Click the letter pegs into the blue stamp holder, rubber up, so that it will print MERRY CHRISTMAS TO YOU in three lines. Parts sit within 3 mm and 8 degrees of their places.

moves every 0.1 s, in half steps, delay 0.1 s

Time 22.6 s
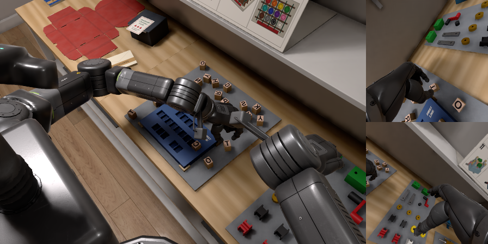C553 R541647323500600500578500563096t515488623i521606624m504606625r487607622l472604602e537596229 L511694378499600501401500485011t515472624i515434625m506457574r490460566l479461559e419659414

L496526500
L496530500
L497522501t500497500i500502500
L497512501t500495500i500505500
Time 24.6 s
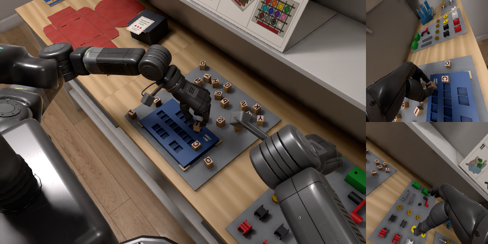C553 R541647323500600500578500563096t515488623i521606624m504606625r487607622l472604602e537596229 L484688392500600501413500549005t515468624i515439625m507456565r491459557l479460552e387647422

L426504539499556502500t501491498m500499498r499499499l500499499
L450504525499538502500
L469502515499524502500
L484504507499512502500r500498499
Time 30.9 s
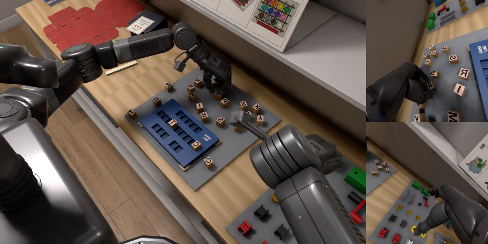C553 R541647323500600500578500563096t515488623i521606624m504606625r487607622l472604602e537596229 L508699428500600500406500533013t515473624i516433626m506457574r490459566l478461559e411650420

Li500505500
L498498499t500496500i500506500
Lt500498500i500504499
Lt500494498i501507497m500500497r500500498l501499499
L498496499t500492498i501509497r500500497l501499497
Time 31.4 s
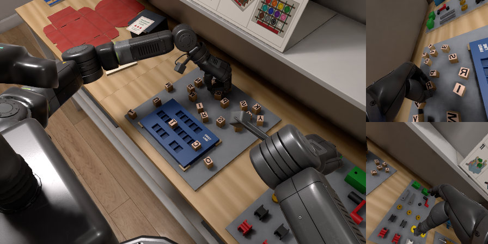C553 R541647323500600500578500563096t515488623i521606624m504606625r487607622l472604602e537596229 L508700428500600500406500533009t515471625i515437626m506457574r490459565l478461559e411650419

L498478499t500490497i501509497m500500497
L498456499t501490498m500500497r500500497
L493448496498494499500m500500497r500500497l500500498
L485456489498486499500m500500497l500500498
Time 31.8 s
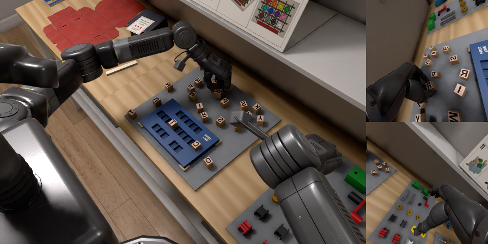C553 R541647323500600500578500563096t515488623i521606624m504606625r487607622l472604602e537596229 L508695428500600500406500533008t515471624i515438625m507456570r490459562l479460556e410648420

L469464478500470500500t501491498m500500497r500500497l500499498
L453472465500454500500
L436482451500438500500m500500497r499499497l500499498e418498507
L427490446500428500500e422506500
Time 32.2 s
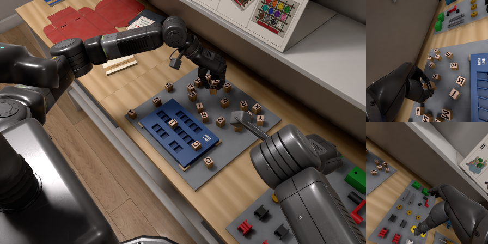C553 R541647323500600500578500563096t515488623i521606624m504606625r487607622l472604602e537596229 L501688423500600500400500509008t515471624i515438625m507456567r491459559l479459554e397646423

L423496441499422502500m500500497l500499498
L426500443499424502500
L436504451500432500500m500499498r500499499l500499498
L447504459500444500500
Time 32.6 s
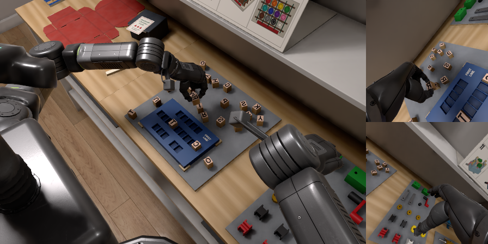C553 R541647323500600500578500563096t515488623i521606624m504606625r487607622l472604602e537596229 L486688412500600500409500459008t515471624i515438625m507456564r490459557l478458552e386648422

L462502470500460500500
L476502482499476502500
L489506491
L497508496
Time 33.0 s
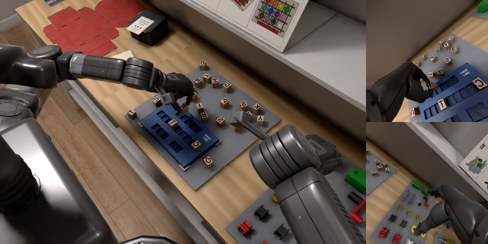C553 R541647323500600500578500563096t515488623i521606624m504606625r487607622l472604602e537596229 L479689407501600500422501437009t515471624i515438625m507455563r490458556l478458551e386650421

L499506497
L498504499
hold
L500500500
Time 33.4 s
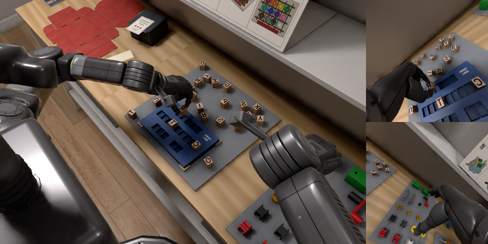C553 R541647323500600500578500563096t515488623i521606624m504606625r487607622l472604602e537596229 L479690406500600500422500437009t515471624i515438625m507455563r490458556l478458551e386650421

L500498500500498500500
hold
L498498499
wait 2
L500510500496500503500
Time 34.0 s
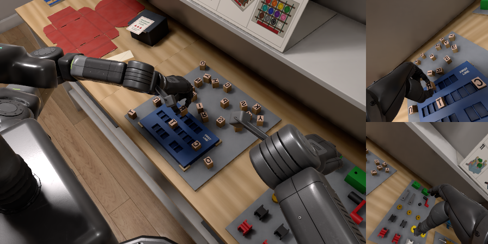C553 R541647323500600500578500563096t515488623i521606624m504606625r487607622l472604602e537596229 L479690406500600500423500437009t515471624i515438625m507455563r490458556l478458551e386651421

L500522500494498503500
L500526500
L498520499
L498512499500500500500
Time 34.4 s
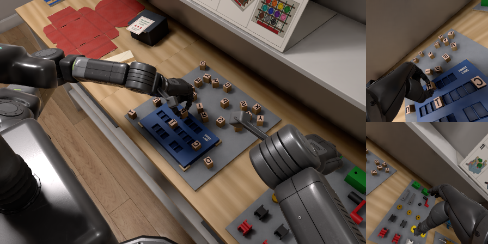C553 R541647323500600500578500563096t515488623i521606624m504606625r487607622l472604602e537596229 L479694406498600497423497436009t515471624i515438625m507455563r490458556l478458551e386652420

L498508499
hold
L498502499
hold
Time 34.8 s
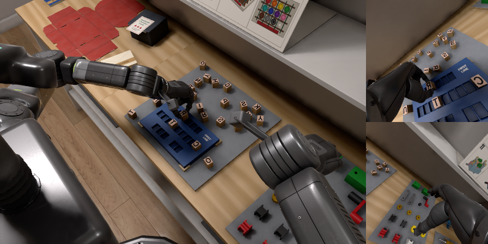C553 R541647323500600500578500563096t515488623i521606624m504606625r487607622l472604602e537596229 L479696406498600497423497436009t515470624i515438625m507455563r490458556l478458551e386653420

hold
hold
Lt502481494i503517495m500500501r500499501l501501501
L498500499500498500500t504469487i506529488r500500501l501501502
Lt505462482i507536482l501501501
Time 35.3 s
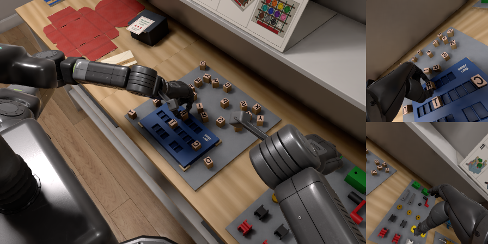C553 R541647323500600500578500563096t515488623i521606624m504606625r487607622l472604602e537596229 L479696406498600497423497436008t515469624i515438625m507455564r490458557l478458551e386653420

L498502499i508536481m500500499r500500499
L497506501i508537480
L497510501r500499499l500499499
L497514501
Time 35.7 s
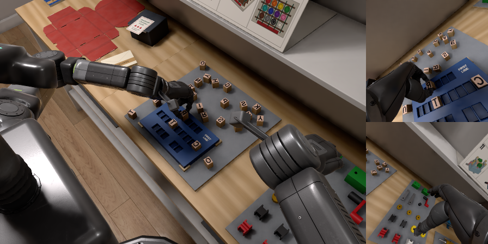C553 R541647323500600500578500563096t515488623i521606624m504606625r487607622l472604602e537596229 L479697406499600497424497435006t515468624i515438626m507455563r490458557l479459552e386653420

L497518501
L497518501
L497518501
hold
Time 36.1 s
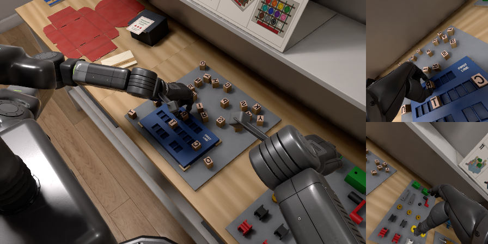C553 R541647323500600500578500563096t515488623i521606624m504606625r487607622l472604602e537596229 L479698406499600497424497435006t515468624i515438625m507455563r490457556l478458551e385654419

L497512501
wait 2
L498506499t502480493i504520493
L498500499t501500500i500501500
L500500500t500501500i500499500
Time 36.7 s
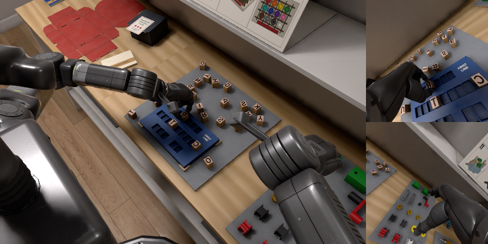C553 R541647323500600500578500563096t515488623i521606624m504606625r487607622l472604602e537596229 L478698406499600498424497435007t516468624i516438626m507455563r490457556l478458551e386654419

L501500498t500502500i499499500
Li499499500
L498494499t500502500i500498500
L498480499t500503499i500496499
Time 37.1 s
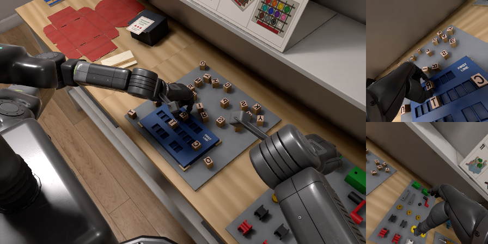C553 R541647323500600500578500563096t515488623i521606624m504606625r487607622l472604602e537596229 L478698406498600497424497435011t516471624i515435626m507455563r490457556l478458551e386654419

L502464501t500501499i500498499e505482507
L509464505500508500500t499500500i499500500m500500502r500501501l500501501
L518474512501520498500i500501500m500501506r500502504l500500503
L531482522501534498500m500502507l500501503
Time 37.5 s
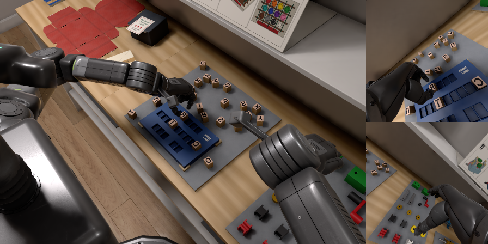C553 R541647323500600500578500563096t515488623i521606624m504606625r487607622l472604602e537596229 L480693407498600497420497440013t515473624i515433626m507456565r490458558l478459552e387651421

L543486531502546497500i500501500m499500505r500503504l501502506
L546494532502550497500m499500502r500501505
L543502531502546497500m500500502l500500503
L531508522502532497500m500501503r500499503l500500502
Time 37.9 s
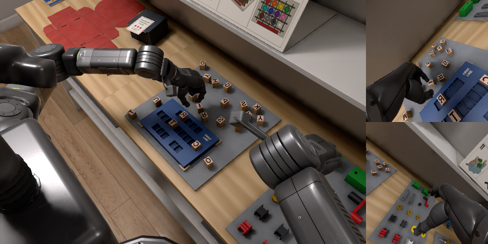C553 R541647323500600500578500563096t515488623i521606624m504606625r487607622l472604602e537596229 L489691414499600499405499468012t515472624i515434626m506457570r490460564l479460558e389649422

L518510512502520497500r500500502
L507510504501510498500m500500502r500500502
L500508500m500499502l500501501
hold
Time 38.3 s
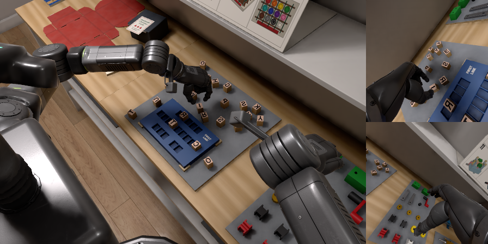C553 R541647323500600500578500563096t515488623i521606624m504606625r487607622l472604602e537596229 L492694416500600500403500478012t515472624i515434626m507457573r490460566l478461559e390649421

hold
hold
L498512499
L498526499
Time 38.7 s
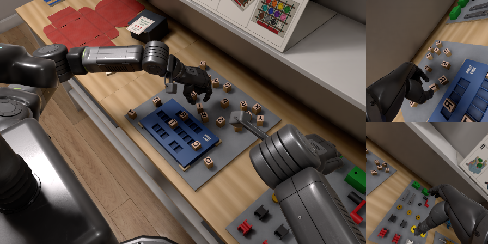C553 R541647323500600500578500563096t515488623i521606624m504606625r487607622l472604602e537596229 L492695416500600500403500478012t515472624i515434626m507457574r490460566l478461559e390650421

L498530499
L500522500t500499501i500504500
L498512499t500496501i500506500
L498504499t500496500i501506500
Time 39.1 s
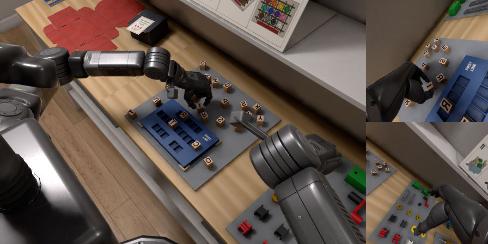C553 R541647323500600500578500563096t515488623i521606624m504606625r487607622l472604602e537596229 L492700416500600500403500478010t515472625i515437626m506457574r490460566l478461559e390652421

Lt500494500i501506500
Lt500498500i500502500
Lt501494498i501506498r500500499
Lt501490497i501510497m500500497r500500497l501500497
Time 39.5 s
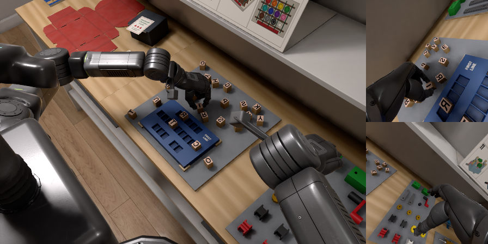C553 R541647323500600500578500563096t515488623i521606624m504606625r487607622l472604602e537596229 L492700416500600500403500478006t515469625i515439626m506457574r490460566l478461559e390652421

hold
L498494499t501490497m500500497r500500497l501499497
L498476499m500500497r500500497l501499497
L498456499m500500497r500500497
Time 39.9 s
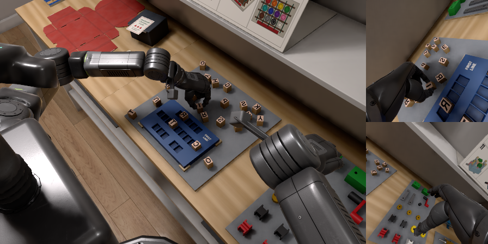C553 R541647323500600500578500563096t515488623i521606624m504606625r487607622l472604602e537596229 L492699416500600500403500478005t515468624i515440626m507456571r490460562l479460556e390651421

L497450494501506498500
L493456487500514500500i502510497m500500497r500500497l500500498
L485464473502532501500e489474508
L475470459502552501500
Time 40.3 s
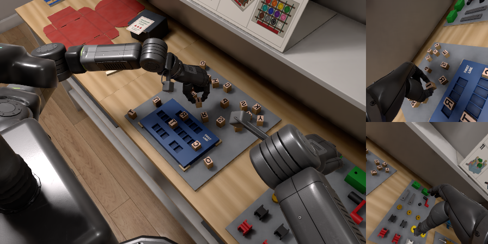C553 R541647323500600500578500563096t515488623i521606624m504606625r487607622l472604602e537596229 L490690413500600500401500488005t515468624i516440626m507456567r491460559l479460553e389647422

L465480444500570500500m500500497r500499498l500499498
L463490436498582499500
L461496430498586499500
L462500433500584500500t501491498m500499498r499499499l500499499
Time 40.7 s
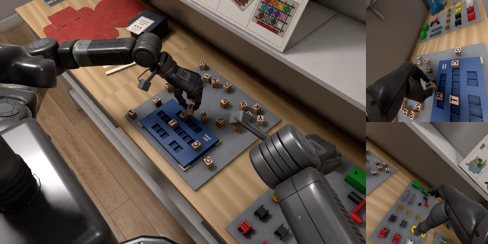C553 R541647323500600500578500563096t515488623i521606624m504606625r487607622l472604602e537596229 L483688401500600501408500540005t515468624i516440626m507456564r491459557l479459551e385645422

L469504441500572500500
L474506451499560502500
L482504467499542502500r500498499
L488500480497526501500
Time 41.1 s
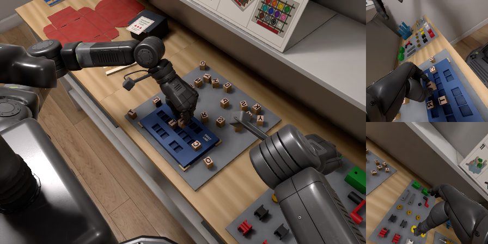C553 R541647323500600500578500563096t515488623i521606624m504606625r487607622l472604602e537596229 L478689392500600501433499574006t515468624i516440626m507455563r490458556l478458551e388646422

L494502490
L497506496500504500500
L498508499
hold
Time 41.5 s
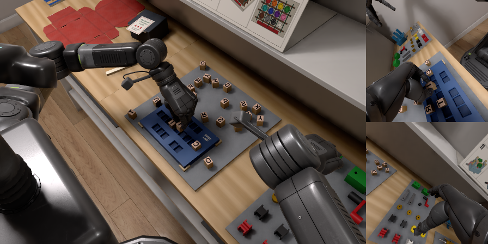C553 R541647323500600500578500563096t515488623i521606624m504606625r487607622l472604602e537596229 L478690390500600500437500578006t515468624i516440626m507455563r490457556l478458551e389647422

hold
hold
L497512501497496498500
L497526501493492496500
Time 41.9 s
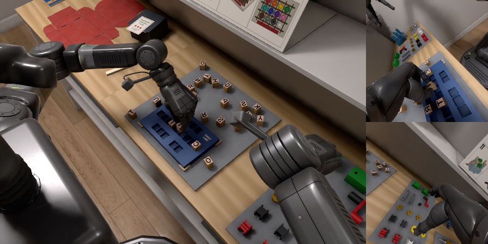C553 R541647323500600500578500563096t515488623i521606624m504606625r487607622l472604602e537596229 L478691391501600500436501577006t515468624i516440626m507455563r490457556l478458551e388648422

L497528501
L498520499
L499514497
L499510497
